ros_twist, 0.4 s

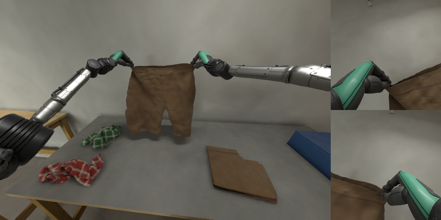R 788 -86 531, 76 43 -48, 53 0 85, 0, tips 15 41 125, 22 52 126, 6 51 126, -13 47 122, -28 49 109. L 789 266 535, 77 -42 -48, -53 1 -85, 0, tips 12 -43 125, 22 -48 125, 2 -51 127, -13 -47 122, -28 -49 109. Base. Head 5 25. Camera 118 8 603, 88 8 -47, 9 -100 0

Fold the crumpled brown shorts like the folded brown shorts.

right_twist: {linear: {x: 0.063, y: -0.001, z: -0.071}, angular: {x: 0.00, y: -0.03, z: 0.00}}
right_gripper: {position: 0.000}
right_thumb: {thumb_x: 0.000, thumb_y: 0.000, thumb_z: 0.000}
right_index: {index_x: 0.000, index_y: 0.000, index_z: 0.000}
right_middle: {middle_x: 0.000, middle_y: 0.000, middle_z: 0.000}
right_ring: {ring_x: 0.000, ring_y: 0.000, ring_z: 0.000}
right_little: {little_x: 0.000, little_y: 0.000, little_z: 0.000}
left_twist: {linear: {x: 0.064, y: 0.002, z: -0.078}, angular: {x: 0.00, y: -0.02, z: 0.00}}
left_gripper: {position: 0.000}
left_thumb: {thumb_x: 0.000, thumb_y: 0.000, thumb_z: 0.000}
left_index: {index_x: 0.000, index_y: 0.000, index_z: 0.000}
left_middle: {middle_x: 0.000, middle_y: 0.000, middle_z: 0.000}
left_ring: {ring_x: 0.000, ring_y: 0.000, ring_z: 0.000}
left_little: {little_x: 0.000, little_y: 0.000, little_z: 0.000}
cmd_vel: {linear: {x: 0.000, y: 0.000}, angular: {z: 0.000}}
head: {pan: 0.00, tilt: 0.00}
